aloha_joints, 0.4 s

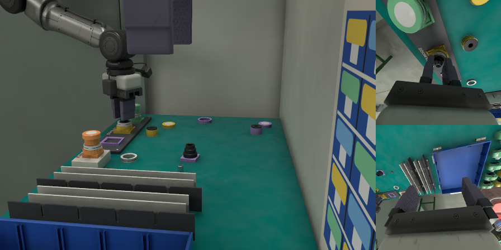R joints 28 46 -50 121 51 -98 57, 385 -229 280, 0 0 -100, 0 -100 0, 94. L joints -35 23 -9 110 14 -72 72, 156 301 54, 0 0 -100, 83 -56 0, 22. Torso joints 604. Base. Camera 467 -595 302, -15 95 -29, 99 16 -1
[-0.607, 0.406, -0.155, 1.919, 0.245, -1.248, 1.265, 0.23, 0.483, 0.803, -0.879, 2.105, 0.882, -1.718, 0.989, 1.00, 0.604, 0.000, 0.000, 0.000]

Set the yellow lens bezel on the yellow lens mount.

[-0.578, 0.460, -0.191, 1.956, 0.273, -1.288, 1.220, 0.45, 0.482, 0.801, -0.880, 2.102, 0.880, -1.715, 0.988, 1.00, 0.605, 0.000, 0.000, 0.000]
